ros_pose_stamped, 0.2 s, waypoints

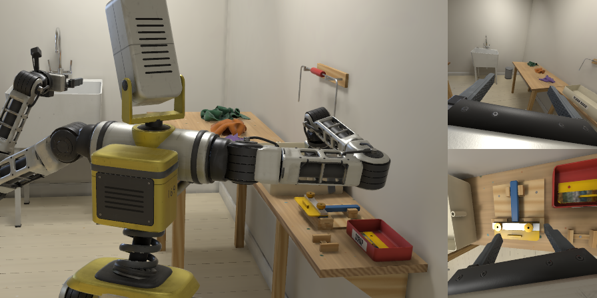R 456 -370 960, 32 -12 -94, -78 -60 -19, 86. L 372 442 1212, 99 10 -7, 10 -99 -6, 110. Base. Camera -1228 -519 1495, 93 25 -26, 27 -96 4
right_pose: {position: {x: 0.4557, y: -0.3700, z: 0.9605}, orientation: {x: -0.877, y: 0.448, z: -0.172, w: 0.022}}
right_gripper: {position: 0.0862}
left_pose: {position: {x: 0.3719, y: 0.4421, z: 1.2120}, orientation: {x: -0.731, y: -0.015, z: -0.680, w: 0.055}}
left_gripper: {position: 0.1100}
base: {forward: 0.0000, left: 0.0000, turn_left: 0.000}

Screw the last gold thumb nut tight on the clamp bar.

right_pose: {position: {x: 0.4508, y: -0.3684, z: 0.9832}, orientation: {x: -0.914, y: 0.322, z: -0.245, w: -0.002}}
right_gripper: {position: 0.0992}
left_pose: {position: {x: 0.3720, y: 0.4422, z: 1.2120}, orientation: {x: -0.731, y: -0.015, z: -0.680, w: 0.055}}
